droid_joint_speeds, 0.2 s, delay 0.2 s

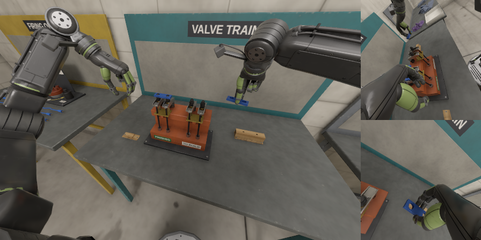R joints 121 27 -100 89 81 -87 77, 555 -120 298, -1 0 -100, 95 -30 -1, 19, tips 15 28 125, 24 63 125, 6 62 126, -10 43 56, -22 42 51. L joints 91 54 -49 76 110 -107 -42, 470 317 323, 0 1 -100, -25 97 1, 28, tips 15 -25 124, 24 -68 125, 6 -69 125, -10 -40 66, -21 -39 59. Torso joints 415. Base. Camera 107 18 534, 75 15 -64, 20 -98 0

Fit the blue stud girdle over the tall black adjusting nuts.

[-0.05, -0.58, 0.13, -0.48, 0.04, 0.09, -0.20, 0.95, 0.000, 0.000, 0.000, 0.000, 0.000, 0.000, 0.000, 0.000, 0.000, 0.000, 0.000, 0.000, 0.000, 0.000, 0.000, 0.00, 0.00, 0.00, 0.01, 0.00, 0.00, 0.00, 0.70, 0.000, 0.000, 0.000, 0.000, 0.000, 0.000, 0.000, 0.000, 0.000, 0.000, 0.000, 0.000, 0.000, 0.000, 0.000, 0.001, 0.000, 0.000, 0.00]
